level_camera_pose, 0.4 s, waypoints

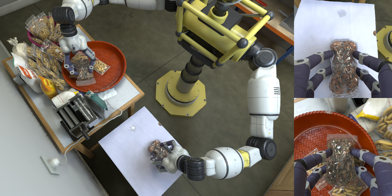R -342 998 683, 11 94 -34, -95 0 -32, 58, tips 29 -47 235, 29 37 235, -29 36 235, -29 -59 235. L 182 1164 184, -33 88 34, 71 0 71, 63, tips 30 44 235, 29 -45 235, -29 -44 235, -29 43 235. Camera 1210, 7 90 44, 100 -8 0
R414750421511594466405500468058t500500500i500500500m500500500r500500500 L546791296467588534571500571063t500500500i500500500m500500500r500500500

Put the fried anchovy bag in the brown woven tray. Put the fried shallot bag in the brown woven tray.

R414748421511594466405500468111t500478500i500532500m500534500r500490500 L540777304467588533571500571059t500499500i500503500m500503500r500497500
